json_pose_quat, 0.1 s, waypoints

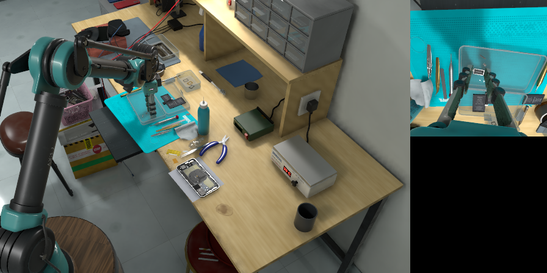R 263 690 24, 0 0 -100, -59 81 0, 29. Camera 764 -401 1107, -18 67 -72, 97 25 0
{"arm": {"position": [0.263, 0.690, 0.024], "rotation": [0.002, 0.309, -0.951, 0.001], "gripper": 0.029}}

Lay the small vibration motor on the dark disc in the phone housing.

{"arm": {"position": [0.263, 0.690, 0.022], "rotation": [-0.002, 0.314, -0.949, -0.001], "gripper": 0.020}}
